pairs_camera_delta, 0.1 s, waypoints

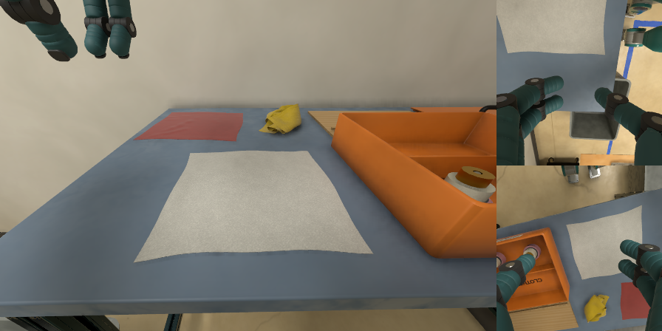R 89 -162 20, 0 85 53, -99 -8 14, 90, tips 0 -57 146, 12 51 147, -12 51 147. L -132 -104 147, 0 84 54, -1 54 -84, 33, tips 0 25 145, 12 -24 146, -12 -25 146. Base. Head 0 32. Camera 198, 0 -85 -53

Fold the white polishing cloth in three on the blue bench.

R: position x=+6 y=+9 z=+14 rotation rx=+0.6 ry=+8.1 rz=+5.1 grip=-22 thumb thumb_x=+0 thumb_y=+10 thumb_z=+0 index index_x=+0 index_y=-16 index_z=+0 middle middle_x=+0 middle_y=-16 middle_z=+0 | L: position x=+4 y=+14 z=+6 rotation rx=+0.1 ry=+0.4 rz=+0.2 grip=-1 thumb thumb_x=+0 thumb_y=+0 thumb_z=+0 index index_x=+0 index_y=+1 index_z=+0 middle middle_x=+0 middle_y=+1 middle_z=+0 | base forward=+0 left=+0 turn_left=+0.0 | head pan=+0.1 tilt=+0.0
